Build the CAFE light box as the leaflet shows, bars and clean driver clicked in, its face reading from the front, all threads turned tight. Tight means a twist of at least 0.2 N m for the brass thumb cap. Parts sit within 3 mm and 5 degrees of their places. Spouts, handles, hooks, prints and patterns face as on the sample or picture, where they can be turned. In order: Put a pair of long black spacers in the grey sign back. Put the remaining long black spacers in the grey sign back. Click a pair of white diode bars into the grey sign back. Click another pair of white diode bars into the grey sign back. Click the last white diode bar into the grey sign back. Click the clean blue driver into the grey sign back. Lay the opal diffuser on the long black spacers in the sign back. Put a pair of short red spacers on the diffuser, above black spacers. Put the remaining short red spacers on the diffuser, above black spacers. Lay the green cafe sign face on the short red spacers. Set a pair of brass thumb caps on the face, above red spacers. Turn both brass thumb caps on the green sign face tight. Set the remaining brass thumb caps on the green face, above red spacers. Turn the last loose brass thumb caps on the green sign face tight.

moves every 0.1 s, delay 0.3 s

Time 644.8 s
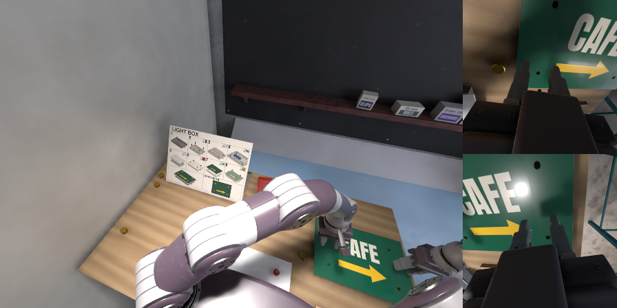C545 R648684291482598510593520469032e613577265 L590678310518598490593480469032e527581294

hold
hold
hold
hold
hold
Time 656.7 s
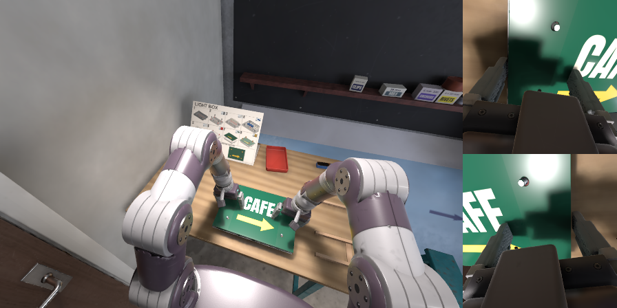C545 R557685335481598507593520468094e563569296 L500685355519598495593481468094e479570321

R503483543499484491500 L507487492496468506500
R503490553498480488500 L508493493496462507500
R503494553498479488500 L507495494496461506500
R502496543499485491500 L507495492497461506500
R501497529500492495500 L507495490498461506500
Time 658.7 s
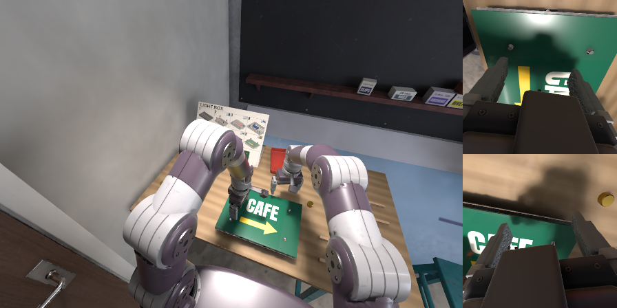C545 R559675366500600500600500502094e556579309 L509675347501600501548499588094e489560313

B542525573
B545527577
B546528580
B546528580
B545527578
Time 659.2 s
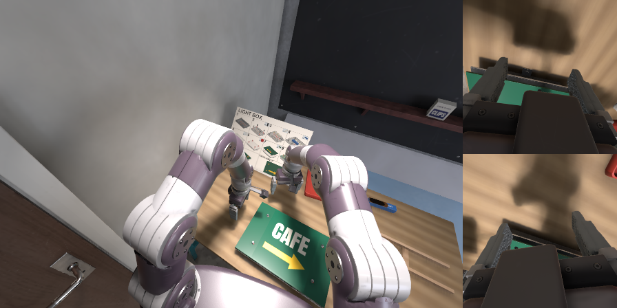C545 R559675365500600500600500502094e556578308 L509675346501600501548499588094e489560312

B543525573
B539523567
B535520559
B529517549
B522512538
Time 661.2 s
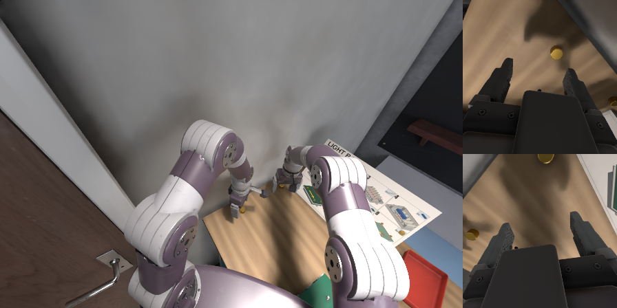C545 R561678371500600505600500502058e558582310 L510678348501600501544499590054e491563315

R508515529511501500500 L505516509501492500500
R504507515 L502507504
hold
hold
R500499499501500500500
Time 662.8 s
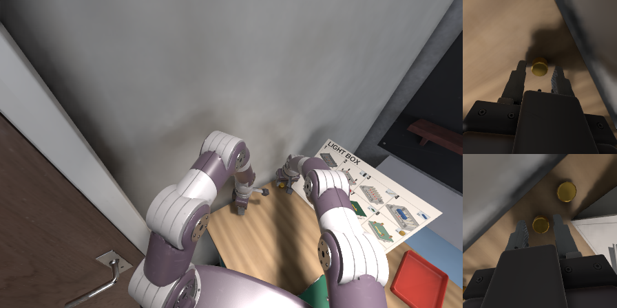C545 R566695389500596527600500501041e561600315 L513695354500600500525500597041e496577323

L500501499
hold
hold
hold
R500499499500500500478 L500499499500500500478
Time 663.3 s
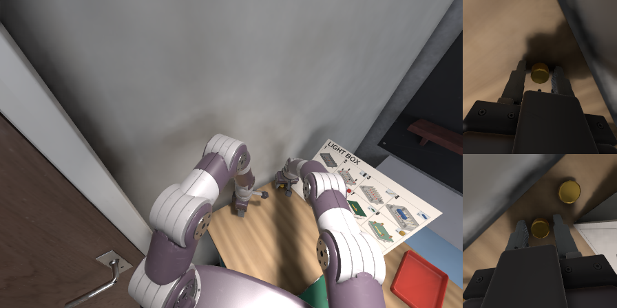C545 R566697389500596528600500501041e561602316 L513698354500600501525499597041e497579325

hold
hold
hold
R500493497500499500500 L500493498
R502482494 L501482496500500499490
R507473485500491499490 L504473486500496500500
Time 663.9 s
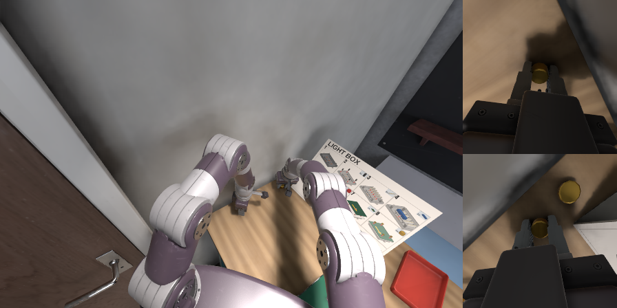C545 R566697389500596528600500501026e561602316 L513698354500600501525499597026e497579324

R513471471499479497500 L510469470500489500500
R517476463498469496500 L515470458500484500500
R516482464497463496500 L516474453499480500500
R514487468497461496500 L516477453499479500500
R513489470498460496500 L517478453499479500500
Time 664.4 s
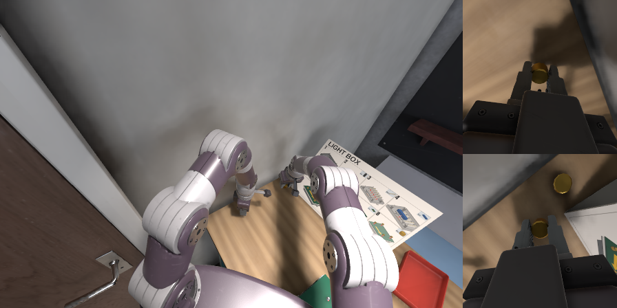C545 R570688381497596527598497521026e565587310 L516687346501600501515498599026e497567314

R513489471500460497500 L515480458499484500500
R513489470500460498500 L511485467499491500500
R513489469501460498500 L506491479499496500500
R513489470502460498500 L502496490
R512489470503461499500
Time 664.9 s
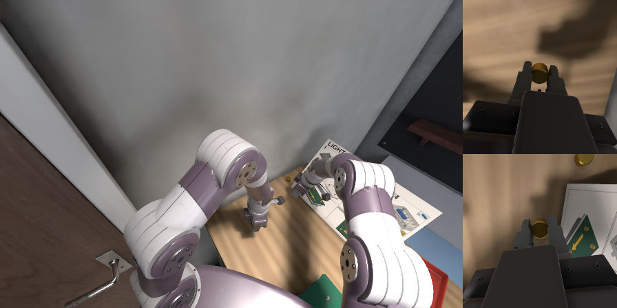C545 R577681365487597519560492579026e572578303 L524675324500600502483499598026e498557298

R513488470503461500500
R514487467503461501500
R516486463504462501500
R516486463504470501500
R514488468502482501500
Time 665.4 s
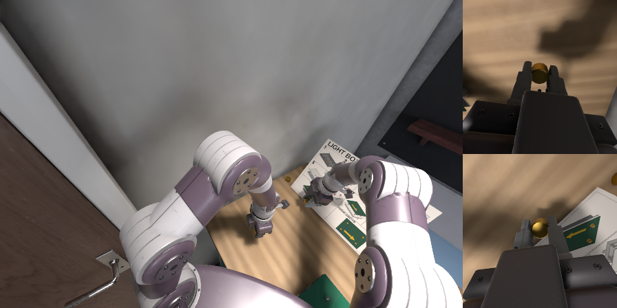C545 R584676349478597512494487599026e578572295 L525674320500600501480500598026e498556297

R510491479501492500500
R504496490500497500500
hold
hold
hold
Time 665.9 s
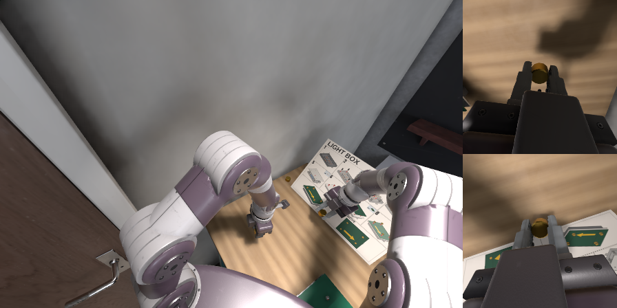C545 R591670335474596508458481589026e581566288 L525674320500600501481499598026e498557297

B499500497
B495500489
B490500477
R499498498 B485501464
B480502452
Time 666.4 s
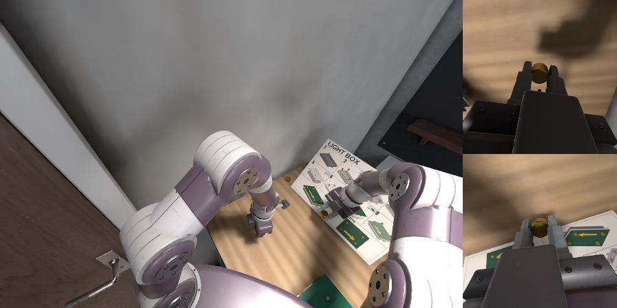C545 R591670334473596507458482589026e582566286 L525674320500600501481500598026e499556296

B476502442
B472502434
B470502428
B468503423
L499499499 B467503420
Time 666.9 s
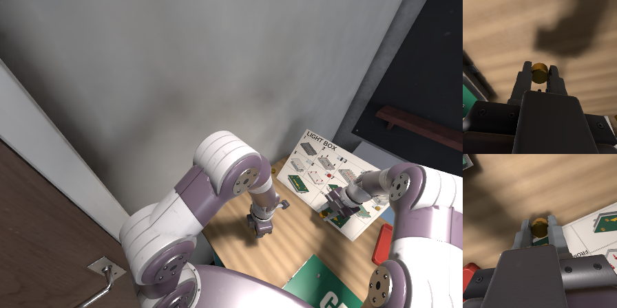C545 R591670334473596507458482589026e582566284 L525674320500600501481499598026e499556295

B467504419
L499499499500500499500 B468503421
B469503426
B471502432
B475502440
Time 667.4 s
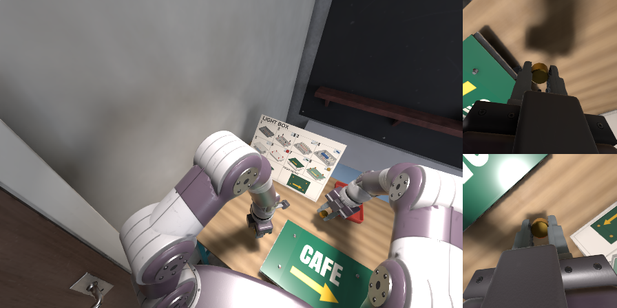C545 R591670335473596507458481589026e582566284 L525674320500600501481499598026e499556296

L498499500 B479502449
B484502460
B488501472
B494500485
hold
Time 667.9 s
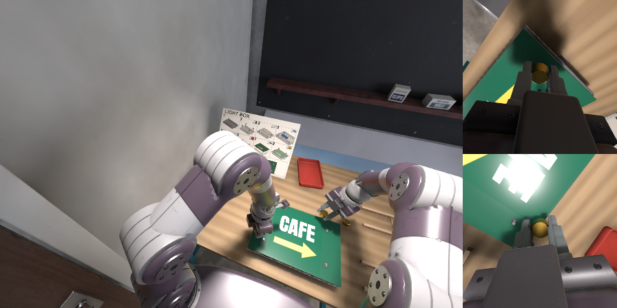C545 R591670335473596507458481589026e582567287 L525674321501600501481499598026e498556297

hold
hold
hold
hold
hold
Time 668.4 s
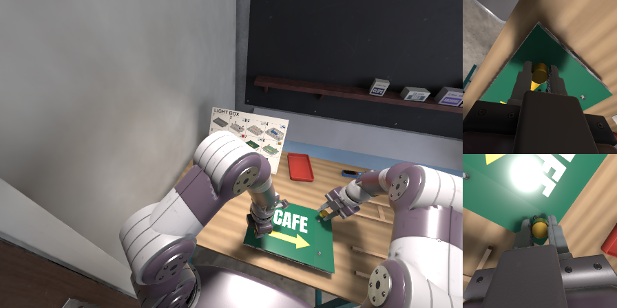C545 R591670335473596507458482589026e581567288 L525674320501600501481500598026e498556297

hold
hold
R499503499495492498500 L499499502
R499506498490484496500 L498499503
R499507498489483497500
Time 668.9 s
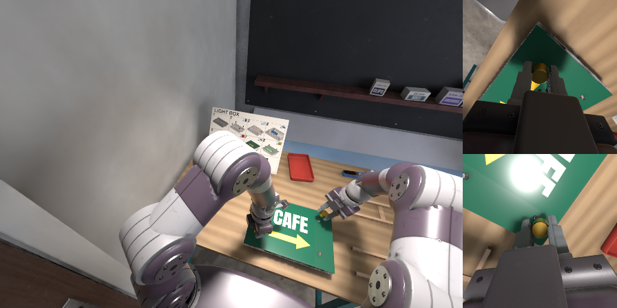C545 R591670335473596507458482589026e582566288 L525674320501600501481500598026e498556297

R499505499491487498500 L499500501
R499503499492489498500
R499502498495492499500
R499501498498496500500
Re503497507
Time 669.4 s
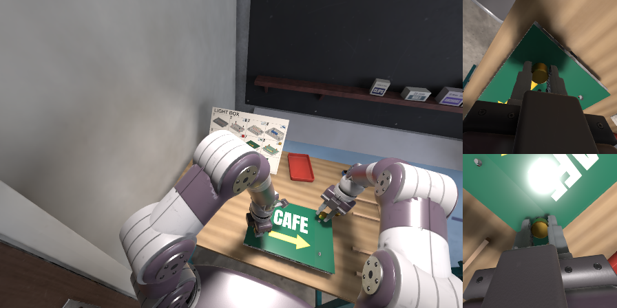C545 R591673334478597487438497578026e581572296 L525674321501600501481500598026e498557298

hold
hold
R499501499e501499504 L500500500e499500501
R498509499 L504505500e505506503
R498518499 L507511500e510509505
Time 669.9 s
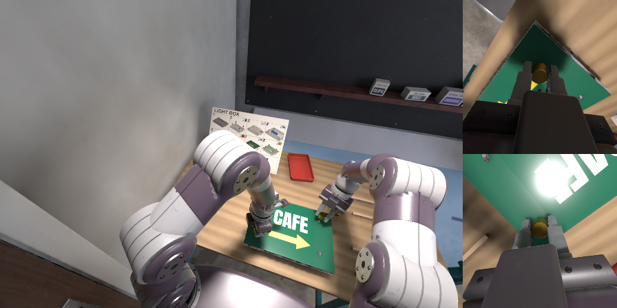C545 R591674334479596482434500575026e581572298 L525674321501600501481500598026e498557298

R499516499 L505513499e510510505
R499507500501500500500 L502510499
R499502499 L500506499
R499501499 L499503499
R499503499 L499502499
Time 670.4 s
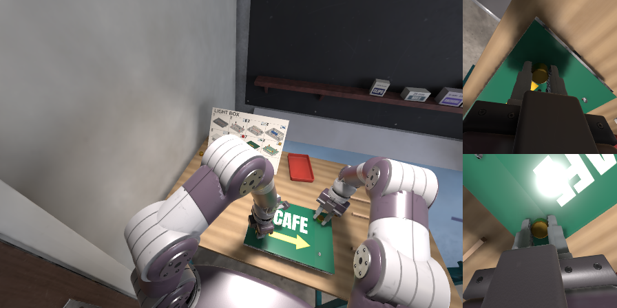C545 R591681334479596482434499575026e582576300 L527679321501600500481500598026e501561299

R499503500 L499502500
L499503500
L498504499
hold
hold
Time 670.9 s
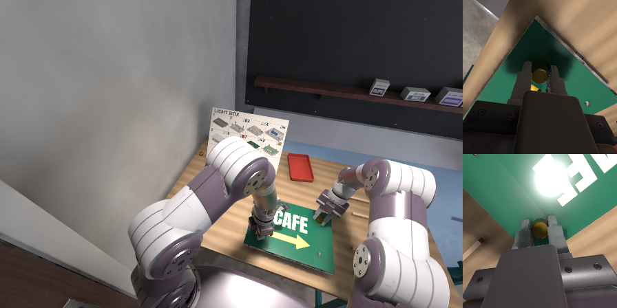C545 R591682334479596483434499575026e582576301 L528681322501600501481500598026e503562301

R499499500
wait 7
R499499500500500500510
hold
hold
R499500499504497497500
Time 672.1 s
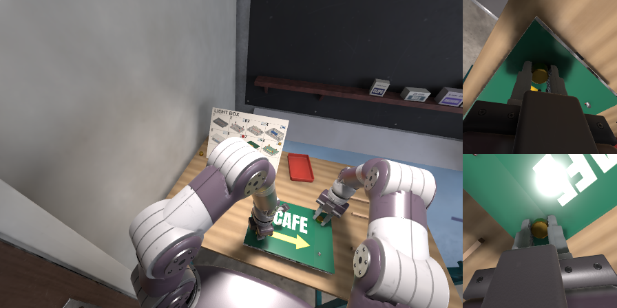C545 R591682334479596483434499575027e582576301 L528682322501600501481499598026e503563301

R499501500510491491500
R499500500513487488500
R499498501513486487500
R500498501510490490500
hold
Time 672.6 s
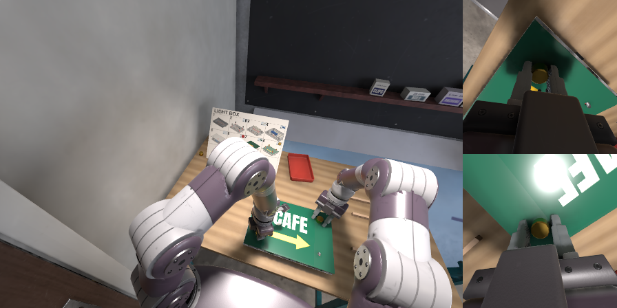C545 R591683334488599490428498569036e579572298 L528682321501600501481499598026e503563301

hold
hold
R500499499500524499484 L499501500500523500500
R500500499500549499500 L499501501500547500500
R499500500500560499500 L500501501500558500500
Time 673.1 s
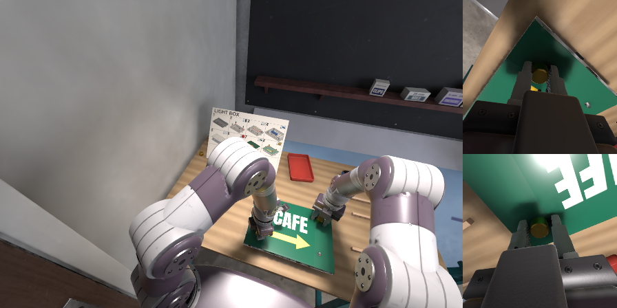C545 R591682335499600500420499560036e576569296 L528682322501600501481499598026e503563301

R499500500500561500500 L500501501501559500500
R499500500500561500500 L499501501501559500500
R499500500500561500490 L499501501501559500500
R499500500500561500500 L499501500501560500500
R499500500500561500500 L499501500501560500500
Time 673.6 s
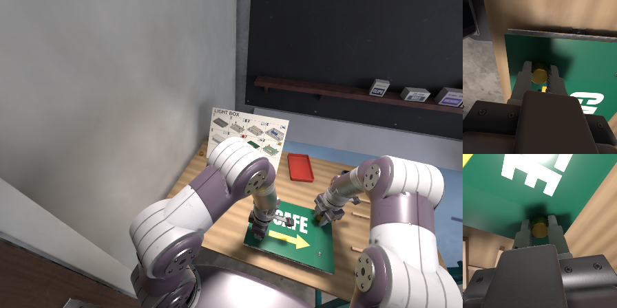C545 R592682335500600501496499600026e576569297 L528682322501600500561499580026e503563301

R499500500500561500500 L499501500501560500500
R499500500500561500500 L499501500501559500500
R499500500500561500500 L499501500501559500500
R499500500500561500500 L499501500501559500500
R499500500500561500500 L499501500501560500500
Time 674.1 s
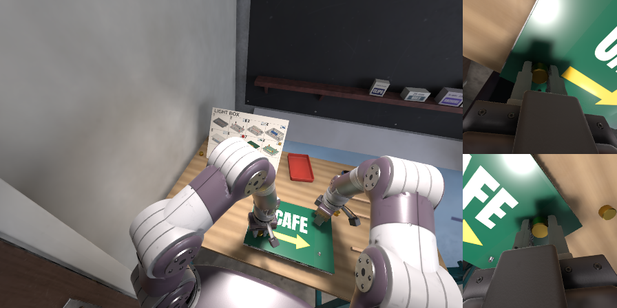C545 R592682335500600500587500549026e576569297 L528682322501600500599499485026e503563301

R499500500500561500500 L499501500501560500500
R499500500500561500500 L499501500501559500500
R499500500500561500500 L499501501501559501500
R499499500500561500500 L499500501501560501500
R499499500500561500500 L499500501501560500500
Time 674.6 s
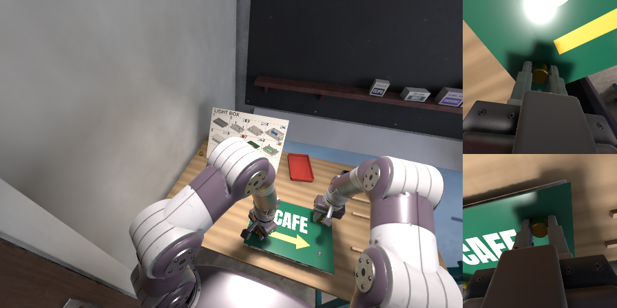C545 R592682335500600500583500444026e576569297 L528682322501600500535500406026e503563301

R499499500500561500500 L499500501501559500500
R499499500500561500500 L499500501501559500500
R499499500500561500500 L499500501501560499500
R499499500500561500500 L499500501501560499500
R499499500500561499500 L499500501501559499500
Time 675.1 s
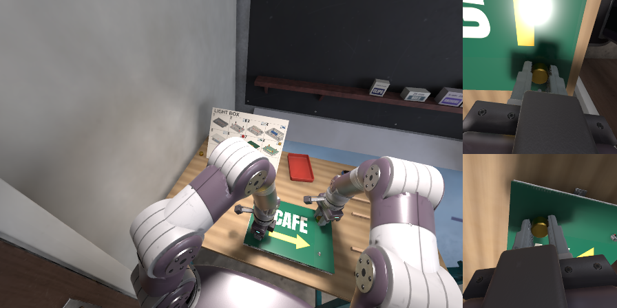C545 R591682335500600500487500401026e576569296 L528682322501600500436500423026e503563302

R499499500500561500500 L499500501501559499500
R499499500500561500500 L499500501501560499500
R499499500500557500500 L499500501501556499500
R499499500500537500500 L499500501501536499500
hold
